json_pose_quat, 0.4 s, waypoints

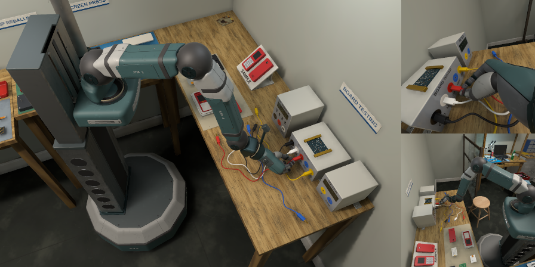R 709 -167 842, 76 38 -53, 34 -93 -16, 0, tips 15 36 125, 18 52 126, 6 43 68. Base. Camera 394 -763 1908, -1 56 -83, 100 -1 -2
{"arm": {"position": [0.709, -0.167, 0.842], "rotation": [0.155, -0.867, -0.115, -0.459], "gripper": 0.000, "thumb": [0.015, 0.036, 0.125], "index": [0.018, 0.052, 0.126], "middle": [0.006, 0.043, 0.068]}, "base": [0.000, 0.000, 0.000]}

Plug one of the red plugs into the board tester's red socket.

{"arm": {"position": [0.709, -0.167, 0.840], "rotation": [0.158, -0.868, -0.114, -0.458], "gripper": 0.006, "thumb": [0.015, 0.032, 0.124], "index": [0.015, 0.062, 0.125], "middle": [0.006, 0.043, 0.075]}, "base": [0.000, 0.000, 0.001]}
